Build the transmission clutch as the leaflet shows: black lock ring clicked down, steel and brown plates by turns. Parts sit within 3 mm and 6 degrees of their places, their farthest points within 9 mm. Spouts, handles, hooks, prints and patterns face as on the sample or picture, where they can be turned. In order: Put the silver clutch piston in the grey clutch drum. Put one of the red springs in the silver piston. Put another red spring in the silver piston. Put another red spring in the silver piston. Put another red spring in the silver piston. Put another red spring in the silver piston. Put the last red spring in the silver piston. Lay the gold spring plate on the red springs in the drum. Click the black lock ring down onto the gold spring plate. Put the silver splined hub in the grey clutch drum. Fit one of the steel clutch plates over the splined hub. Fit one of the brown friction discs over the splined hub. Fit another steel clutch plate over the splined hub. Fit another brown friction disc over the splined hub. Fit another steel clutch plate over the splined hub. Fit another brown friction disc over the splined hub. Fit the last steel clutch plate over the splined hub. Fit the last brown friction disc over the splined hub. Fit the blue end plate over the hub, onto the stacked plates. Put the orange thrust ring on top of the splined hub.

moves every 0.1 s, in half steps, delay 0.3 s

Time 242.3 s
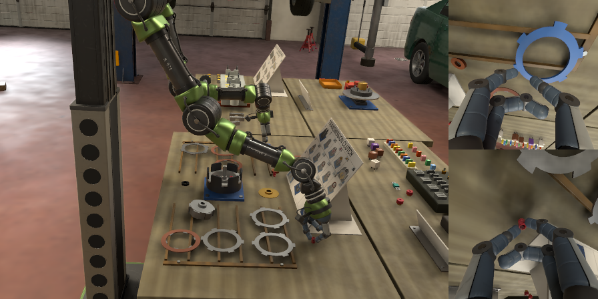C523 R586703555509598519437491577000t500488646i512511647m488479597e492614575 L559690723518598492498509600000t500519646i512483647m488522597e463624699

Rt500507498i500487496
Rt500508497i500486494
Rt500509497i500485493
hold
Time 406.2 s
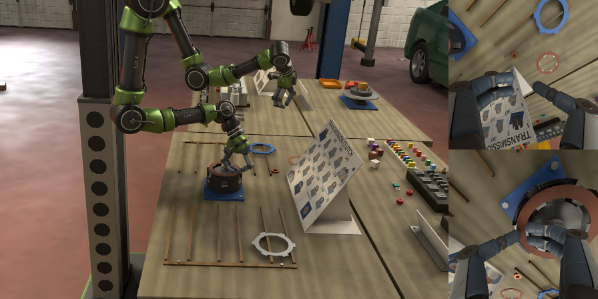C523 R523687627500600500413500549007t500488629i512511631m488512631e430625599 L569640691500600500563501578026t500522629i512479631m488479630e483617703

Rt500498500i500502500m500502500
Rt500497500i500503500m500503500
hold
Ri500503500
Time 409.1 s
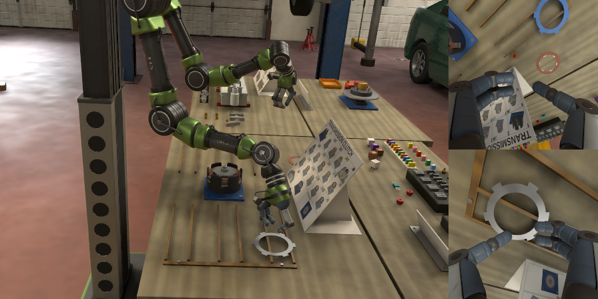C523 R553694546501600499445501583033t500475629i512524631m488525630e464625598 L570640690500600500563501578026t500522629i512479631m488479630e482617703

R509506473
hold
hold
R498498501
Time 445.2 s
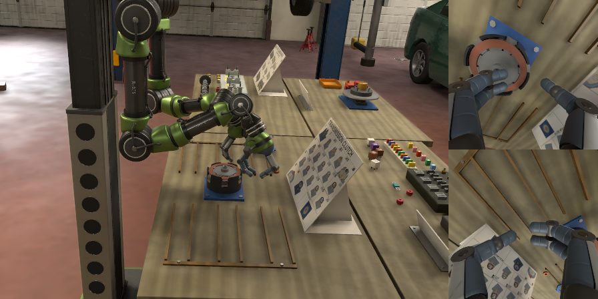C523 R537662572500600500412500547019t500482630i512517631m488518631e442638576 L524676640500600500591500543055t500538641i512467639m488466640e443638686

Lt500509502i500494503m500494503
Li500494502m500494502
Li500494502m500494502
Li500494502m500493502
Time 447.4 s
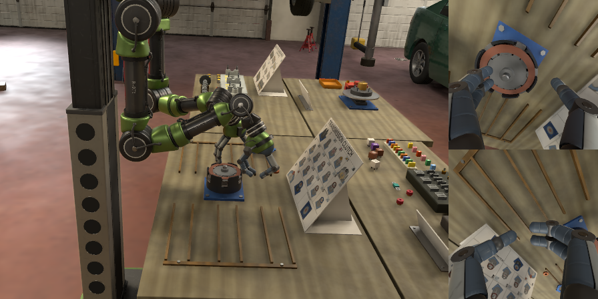C523 R537662572500600500412500547019t500482630i512517631m488518631e442638576 L518676639498600499590503543096t500556646i512443647m488443647e440638688

L434500500496500509500
L448508500498500507500
L467520501
L484524501
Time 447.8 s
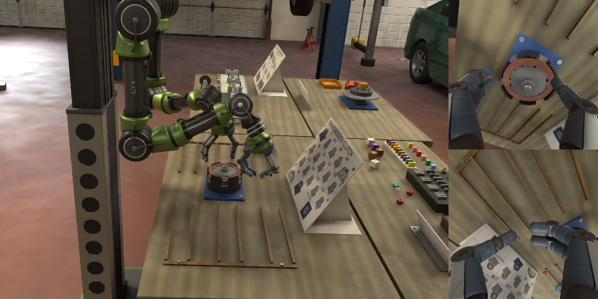C523 R537662573500600500412500547019t500482630i512517631m488518631e442638576 L506675639492600496590509542096t500556646i512443647m488443647e435638694

L494524500
L498516499
hold
L498502501
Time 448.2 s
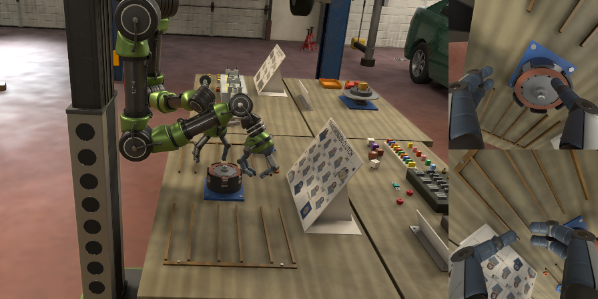C523 R537662573500600500412500547019t500482630i512517631m488518631e442638576 L499678639489599495590512542096t500556646i512443647m488443647e432637698

hold
hold
L498502501
L498504501
L498506501
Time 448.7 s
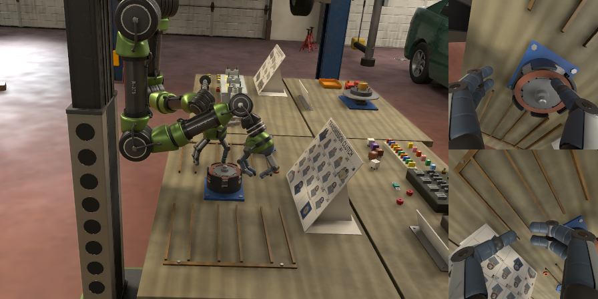C523 R537662573500600500412500547019t500482630i512517631m488518631e442638576 L499680639489599495590512542096t500556646i512443647m488443647e432637698

L499506498
L499506498
L499506498
hold
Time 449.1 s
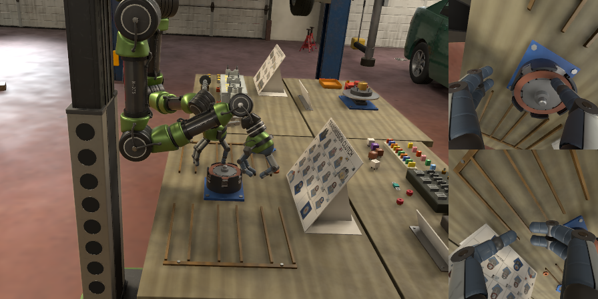C523 R537662573500600500412500547019t500482630i512517631m488518631e442638576 L499681639489599495590512542096t500556646i512443647m488443647e432637698

Lt500499500
hold
Lt500498499
hold
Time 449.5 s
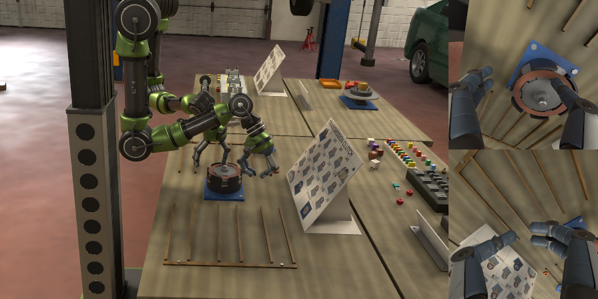C523 R537662573500600500412500547019t500482630i512517631m488518631e442638576 L499681639490599495590511542096t500556646i512443647m488443647e432637698

Lt500498500
L496502501t500499501
L497502503t500500502
Lt500501502
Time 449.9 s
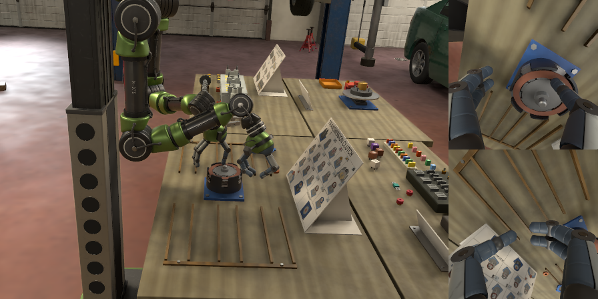C523 R537662573500600500412500547019t500482630i512517631m488518631e442638576 L499682639490599495590511542095t500555645i512443647m488443647e432637698

L497504505
L497506505t500502501
L496506507t500502499
Lt500500499
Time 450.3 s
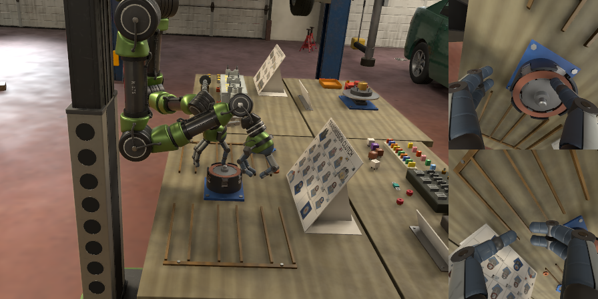C523 R537662572500600500412500547019t500482630i512517631m488518631e442638576 L499681639490599495590511542095t500555646i512443647m488443647e432637698

L497500505
hold
L497500505
hold
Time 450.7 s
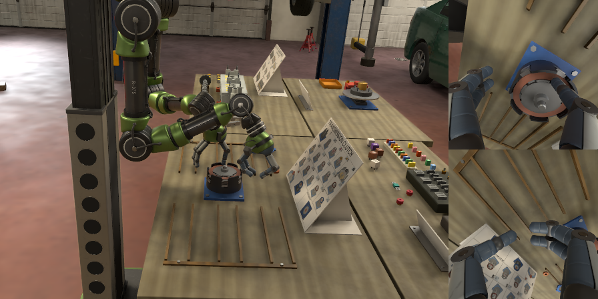C523 R537662573500600500412500547019t500482630i512517631m488518631e442638576 L499682640489599495590512542096t500556646i512443647m488443647e431637698

L497500505
hold
hold
hold
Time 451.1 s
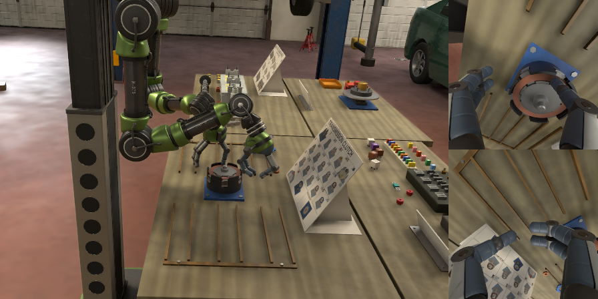C523 R537662573500600500412500547019t500482630i512517631m488518631e442638576 L499683641489599495590512542095t500556646i512443647m488443647e431637699

L498488501
L498476501
L498464501
L498460501
L500458500
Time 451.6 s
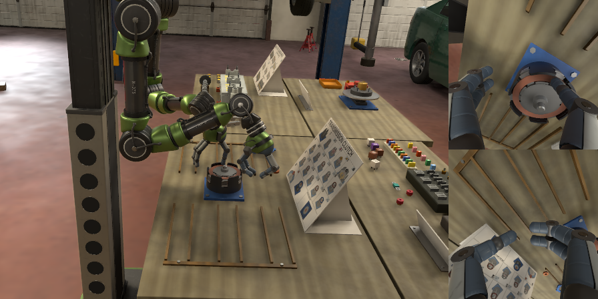C523 R537662573500600500412500547019t500482630i512517631m488518631e442638576 L499682641489599495590512542095t500556646i512443647m488443647e431637699

L505458496
L519468488
L536478479
L545490475
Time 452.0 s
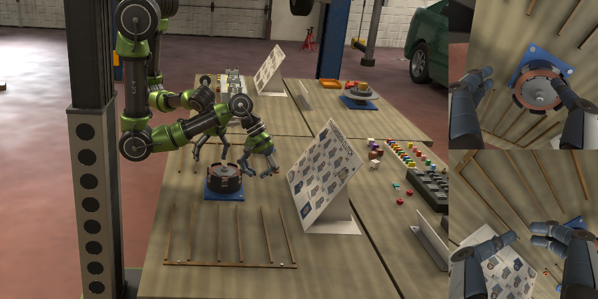C523 R537662573500600500412500547019t500482630i512517631m488518631e442638576 L499676641489599495590512542095t500556646i512443647m488443647e432637698

L547494474
L532498482
L516498491
L503498497
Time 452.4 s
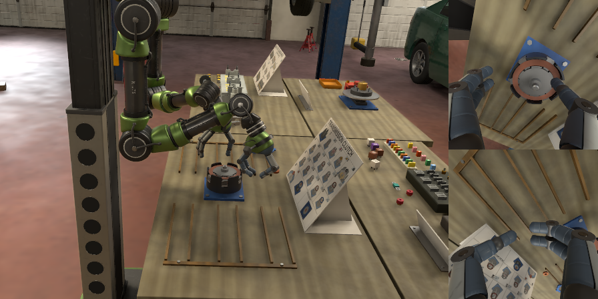C523 R537662573500600500412500547019t500482630i512517631m488518631e442638576 L504672638489599495590512542095t500556646i512443647m488443647e436638693

hold
hold
hold
hold
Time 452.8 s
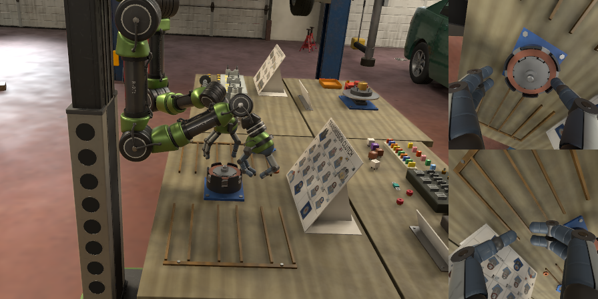C523 R537662572500600500412500547019t500482630i512517631m488518631e442638576 L508671636489599495590512542095t500556646i512443647m488443647e440638689

L510504526502490499500t500493500i500509500m500509500
L520508555504480499500t500489499i500512500m500512500
L531514585504468499500t500489498i500512500m500512500
L535516600505462496500t500489492i500512493m500512493
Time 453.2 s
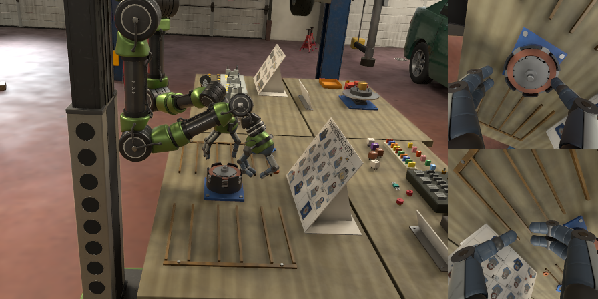C523 R537662572500600500412500547019t500482630i512517631m488518631e442638576 L508671636489599495590512542095t500555646i512443647m488443647e440638689

L538518610507458496500t500487485i500512488m500512488
L540518611509456495500t500488486i500513485m500513485
L540518611510456497500t500489491i500511490m500511490
L540518611508456498500t500494498i500506497m500506497
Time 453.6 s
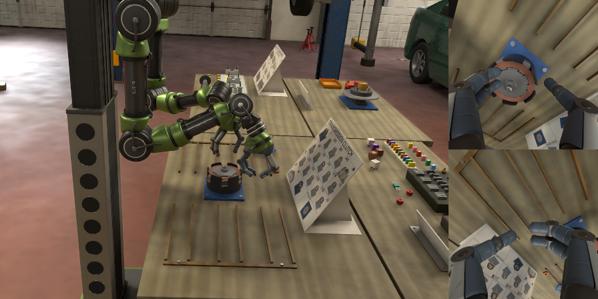C523 R537662573500600500412500547019t500482630i512517631m488518631e442638576 L515674652491600496579509561061t500539639i512461641m488461641e436638690

L543518613508456498500t500496498i500501500m500501500
L543518613509456495500t500496499i500504499m500504499
L543518613509456495500t500493497i500506497m500506497
L540516611510456497500t500488494i500511495m500511495
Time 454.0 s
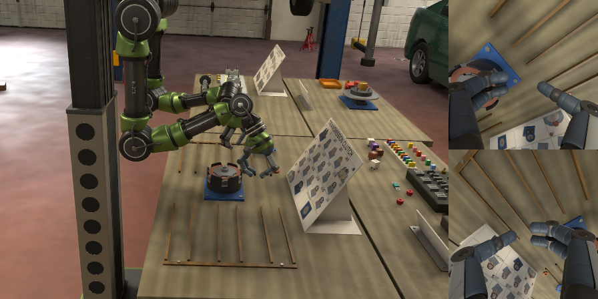C523 R537662573500600500412500547019t500482630i512517631m488518631e442638576 L521677669493600498562506578041t500529631i512471632m488471632e436638689

L540516611510454497500t500497499i500503499m500503499
L542516611510456497500t500503502i500499501m500499501
L543518613509456495500m500497502
L543518613509456495500
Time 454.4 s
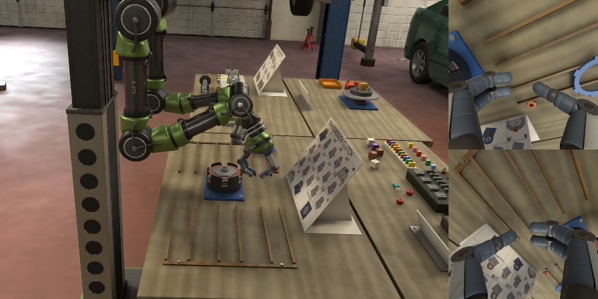C523 R537662573500600500412500547019t500482630i512517631m488518631e442638576 L529680688495600500540502592025t500520626i512478629m488478629e440638687

L543516613509456495500
L542516611510456497500
L542516611510456497500
L542518611510456497500
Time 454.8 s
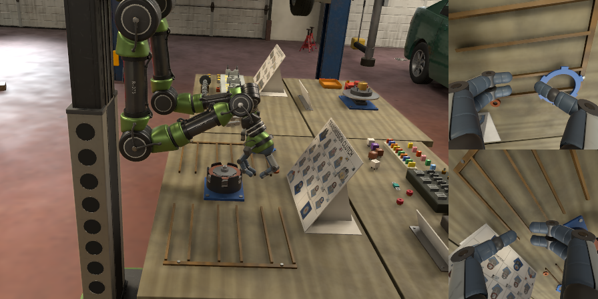C523 R537662573500600500412500547019t500482630i512517631m488518631e442638576 L536684708496600504514497599032t500525629i512476631m488476631e449638686

L542520611510456497500
L539526607509456495500
L534536590507460496500
L524544570507464496500
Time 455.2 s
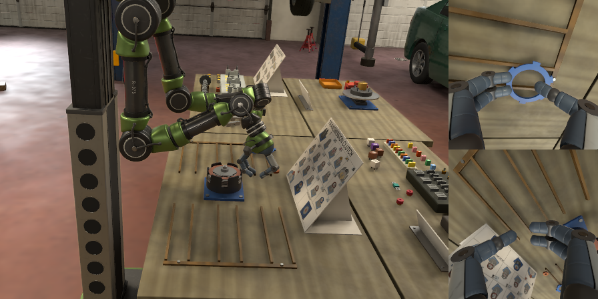C523 R537662573500600500412500547019t500482630i512517631m488518631e442638576 L544687727496600507488492599033t500525630i512475631m488476631e462636689

L514544542506474498500
L505538517504482499500
L501524504
hold
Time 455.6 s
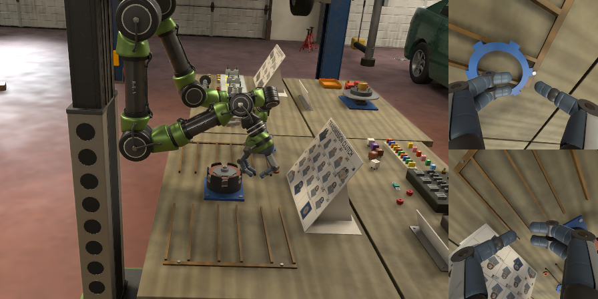C523 R537662573500600500412500547019t500482630i512517631m488518631e442638576 L550694742495599510465489593033t500525630i512475631m488476631e475632695

hold
L498500499
hold
hold
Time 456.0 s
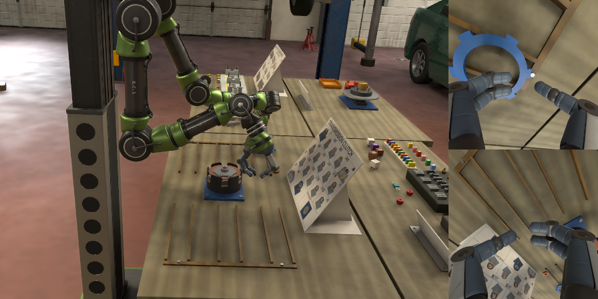C523 R537662573500600500412500547019t500482630i512517631m488518631e442638576 L550698744495599511460488591033t500525630i512475631m488476631e478630697

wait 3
L494518502
L490536503500498500500
L490542503
L494534502
L496520501
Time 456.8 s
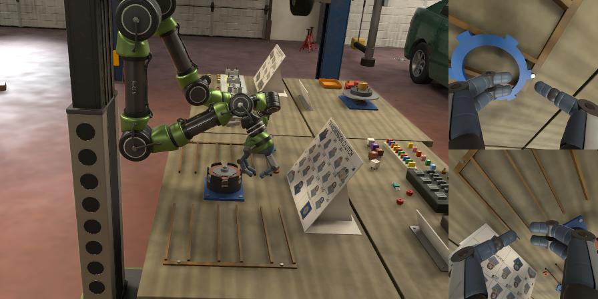C523 R537662573500600500412500547019t500482630i512517631m488518631e442638576 L550700744495599511460488591033t500525630i512475631m488476631e478630697

hold
hold
hold
Lt500496500i500504500m500504500
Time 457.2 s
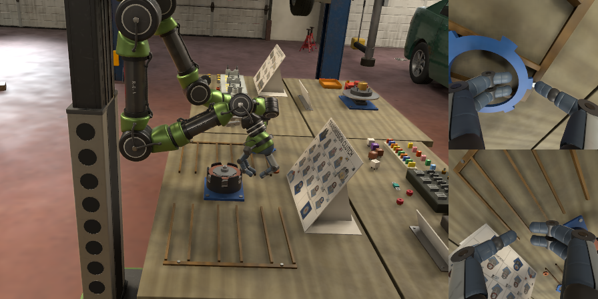C523 R537662573500600500412500547019t500482630i512517631m488518631e442638576 L549705744495599511459488590033t500525630i512475631m488476631e479630698

L498500499t500495500i500505500m500505500
Lt500495500i500505500m500505500
Lt500495500i500505500m500505500
Lt500499500i500505500m500505500
Lt500501500i500505500m500505500
Li500505500m500502500
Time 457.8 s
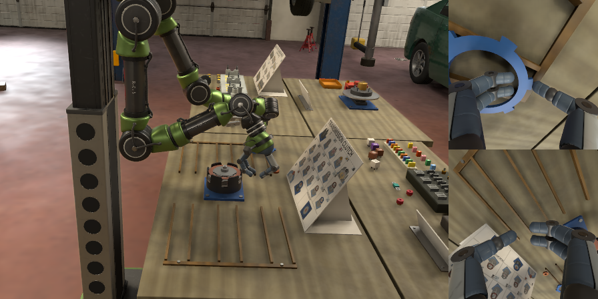C523 R537662573500600500412500547019t500482630i512517631m488518631e442638576 L549706744495599511459488590025t500521630i512479631m488480631e479630698

Lt500495498i500502499m500502499
Lt500487494i500505497m500506497
Lt500481489i500509494m500511494
Lt500483489i500511493m500512493
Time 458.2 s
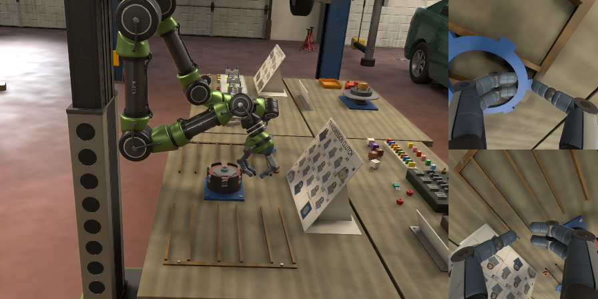C523 R537662573500600500412500547019t500482630i512517631m488518631e442638576 L549706744495599511459488590020t500521630i512484631m488484631e479630698

Lt500486492i500513493m500513493
Lt500490495i500510495m500510495
Lt500491495i500509496m500509496
hold
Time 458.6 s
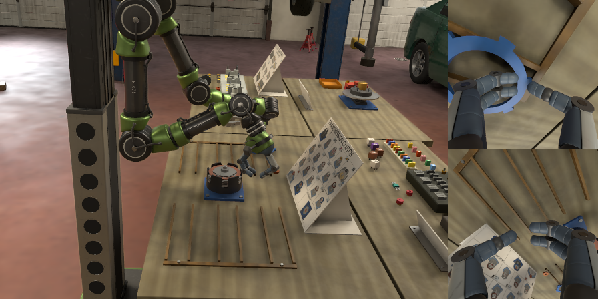C523 R537662573500600500412500547019t500482630i512517631m488518631e442638576 L549706744495599511459488590013t500514627i512485630m488485630e479630698

Li500508497
hold
hold
hold
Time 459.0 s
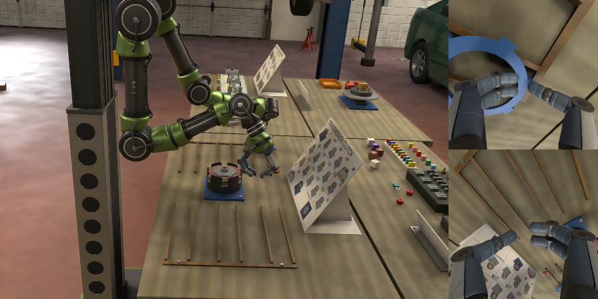C523 R537662573500600500412500547019t500482630i512517631m488518631e442638576 L549706744495599511459488590012t500515627i512485630m488486630e479630698

L498498501
hold
L498496501
hold
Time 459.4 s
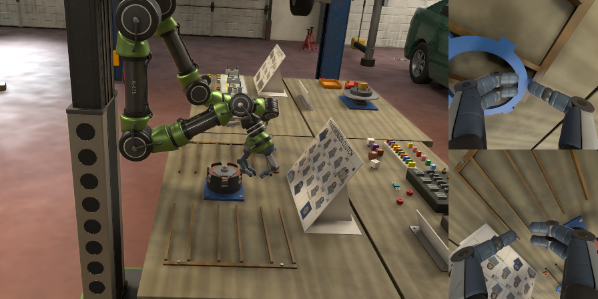C523 R537662573500600500412500547019t500482630i512517631m488518631e442638576 L549705744495599511459488590012t500515627i512485630m488486630e479630698

L498494499
L499492498
L499488498
L500484500t500489494i500509495
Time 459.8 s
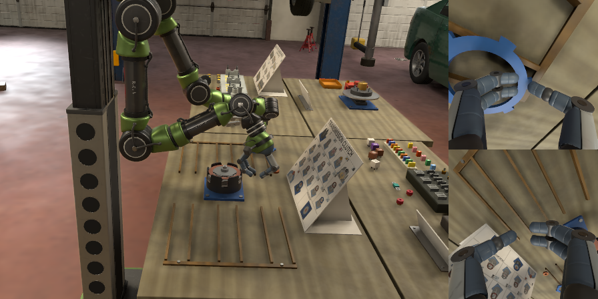C523 R537662573500600500412500547019t500482630i512517631m488518631e442638576 L549705744495599511459488590013t500515627i512485631m488485630e479630698

L498482501t500488493i500511494m500510495
L498480501t500486491i500512493m500512494
L498478499m500512493
L498482499t500485491i500513493m500513493
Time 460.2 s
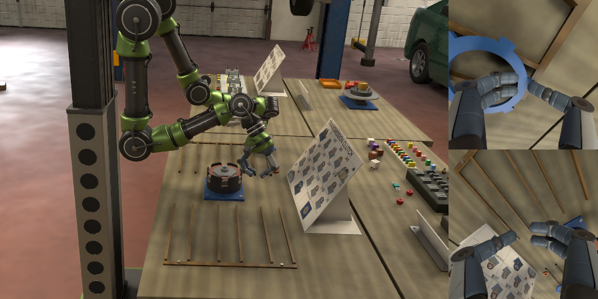C523 R537662573500600500412500547019t500482630i512517631m488518631e442638576 L549704744495599511459488590013t500515627i512485631m488485630e479630697

L498488499
hold
hold
hold
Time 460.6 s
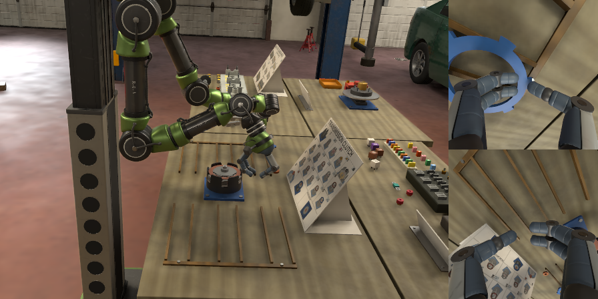C523 R537662573500600500412500547019t500482630i512517631m488518631e442638576 L549701744495599511459488590012t500515627i512485631m488485631e478630697

L499480498
L499464496499502498500
L494450479499510498500
L487448456498520501500
L478452425498530501500
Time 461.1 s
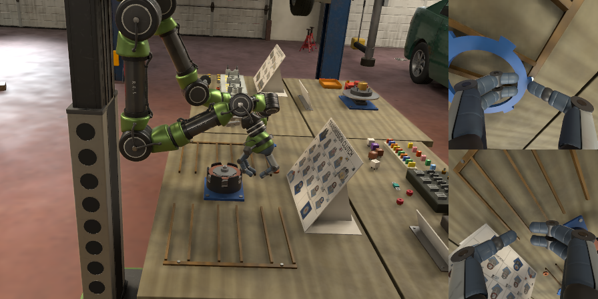C523 R537662573500600500412500547019t500482630i512517631m488518631e442638576 L549698744495599511459488590012t500515627i512485631m488485631e477631697

L474458401498538501500
L469462386498542501500
L468464382496544501500
L468466382496546501500
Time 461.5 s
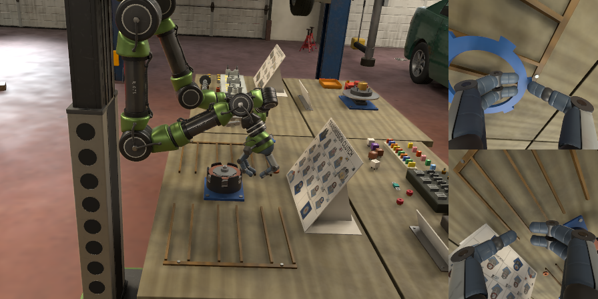C523 R537662573500600500412500547019t500482630i512517631m488518631e442638576 L547691736496599511471488595012t500515627i512485631m488485631e472633694

L468468382496546501500
L470470382496546501500
L470470382496546501500
L470470380496546501500
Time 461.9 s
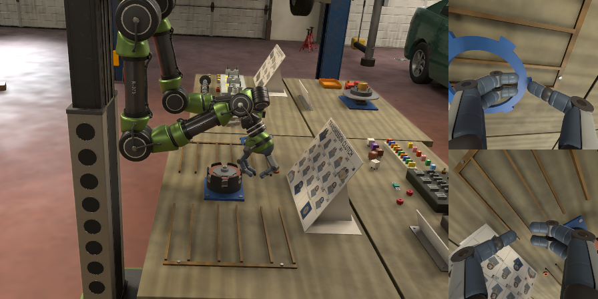C523 R537662573500600500412500547019t500482630i512517631m488518631e442638576 L542685713499599511500489599012t500515627i512485631m488485631e456637687

L468470380496544501500
L468470382496544499500
L470468382496544499500
L470468382496546501500
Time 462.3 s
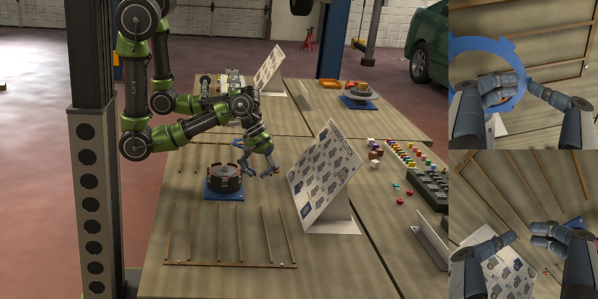C523 R537662573500600500412500547019t500482630i512517631m488518631e442638576 L538680695501599511524489597012t500515627i512485631m488485631e449638685

L470468382496546501500
L470470382494546502500
L470472380494546502500
L470480380496546501500
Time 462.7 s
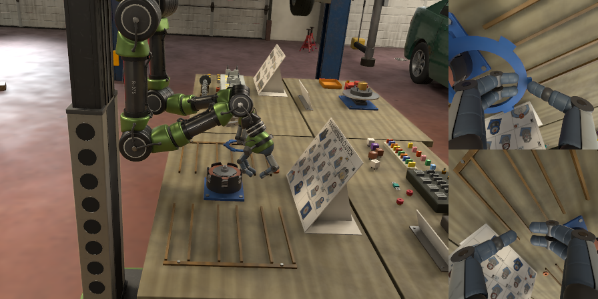C523 R537662573500600500412500547019t500482630i512517631m488518631e442638576 L533675675504600509549490587012t500515628i512485631m488485631e443638686

L470492382496544501500
L473514398497542503500
L478534417497536503500
L487544448496528501500
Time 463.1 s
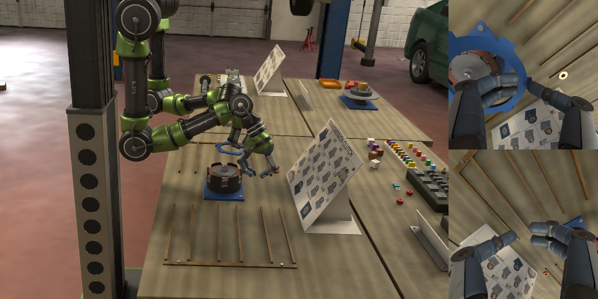C523 R537662573500600500412500547019t500482630i512517631m488518631e442638576 L528671654506600506570492571012t500515628i512485631m488485631e443638686

L492540473496520501500
L495526491496512501500
L498512499498506501500
hold
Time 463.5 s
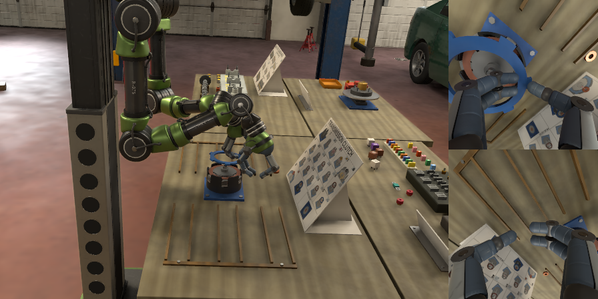C523 R537662572500600500412500547019t500482630i512517631m488518631e442638576 L524678641506600504584493554012t500515628i512485631m488485631e443638686

hold
hold
hold
hold
